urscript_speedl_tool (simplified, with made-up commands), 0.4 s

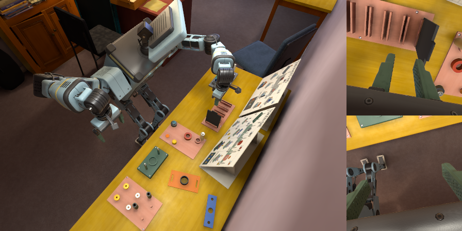R -283 778 452, 0 100 0, -58 0 -81, 110. L 245 919 718, 0 100 1, -58 0 -81, 30. Base. Camera 1112, -1 83 56, 100 1 0

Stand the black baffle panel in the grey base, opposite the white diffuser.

right: speedl(in_tool([0.000, 0.000, 0.000, 0.00, 0.00, 0.00]), a=5)
right: rq_move(0)
left: speedl(in_tool([0.029, 0.099, 0.034, 0.00, 0.00, 0.00]), a=5)
left: rq_move(186)
set_base([0.000, 0.000, 0.000])
